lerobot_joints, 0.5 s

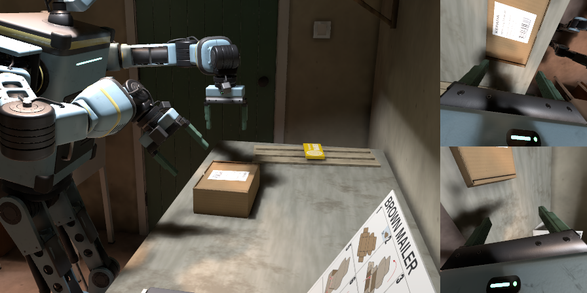R joints 89 56 -83 135 38 -81 -9, 467 -205 195, 68 5 -73, 73 -2 68, 100. L joints 106 17 -88 80 89 -94 -30, 525 63 214, 2 2 -100, -100 5 -2, 100. Torso joints 490. Base. Camera 712 -1236 556, -15 94 -30, 99 16 0
{"right_j1.pos": 89.1, "right_j2.pos": 55.6, "right_j3.pos": -83.0, "right_j4.pos": 134.6, "right_j5.pos": 38.3, "right_j6.pos": -80.7, "right_j7.pos": -8.9, "right_grip.pos": 91, "left_j1.pos": 106.0, "left_j2.pos": 16.6, "left_j3.pos": -87.7, "left_j4.pos": 79.6, "left_j5.pos": 89.5, "left_j6.pos": -93.5, "left_j7.pos": -29.7, "left_grip.pos": 91, "t1.pos": 490.4, "forward.pos": 0.0, "left.pos": 0.0, "turn_left.pos": 0.0}

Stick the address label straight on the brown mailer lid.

{"done": true}
